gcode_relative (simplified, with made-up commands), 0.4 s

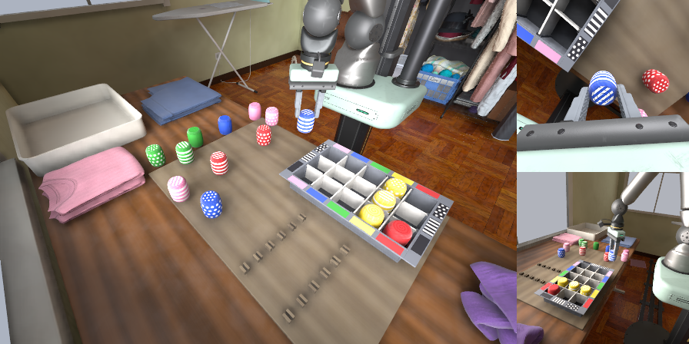R 375 59 134, 0 0 -100, 70 -71 0, 41. Camera 861 387 450, -49 -54 -69, -73 69 -1

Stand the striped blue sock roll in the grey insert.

G91 G1 X34.1 Y84.1 Z14.0 A0.0 B0.0 C0.0 S31.4
